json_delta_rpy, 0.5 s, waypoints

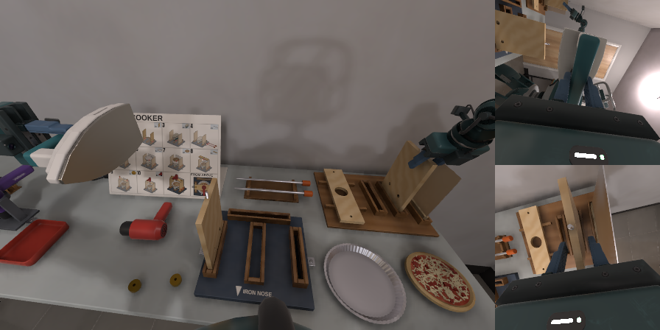R 611 -443 956, 41 1 -91, 1 -100 0, 40. L 381 361 1121, 0 -100 0, 0 0 100, 26. Base. Camera 116 10 1296, 78 9 -61, 11 -99 0

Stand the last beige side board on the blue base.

{"right": {"position": {"x": 7.6, "y": 0.3, "z": -17.5}, "rotation": {"roll": -0.5, "pitch": -0.5, "yaw": -0.3}, "grip": 0.00}, "left": {"position": {"x": -0.1, "y": 0.3, "z": 0.6}, "rotation": {"roll": 0.1, "pitch": -0.4, "yaw": 0.0}, "grip": 0.01}, "base": {"forward": -0.2, "left": -0.1, "turn_left": 0.0}}
